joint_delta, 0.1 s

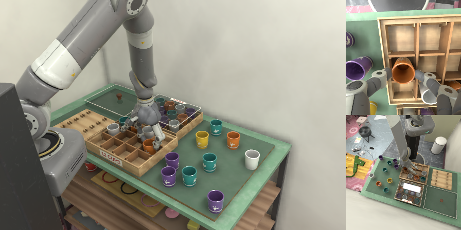R joints 61 43 38 125 -64 35 -48, 441 -189 90, 0 1 -100, 51 86 1, 47, tips 0 -37 176, 30 126 155, 0 34 178, -30 126 155. Torso joints 847. Base. Camera -530 -535 835, 83 21 -52, 22 -98 -5

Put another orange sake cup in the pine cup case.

R495503494500495494507485t500507498i500499500m500488497r500500500 B500500500
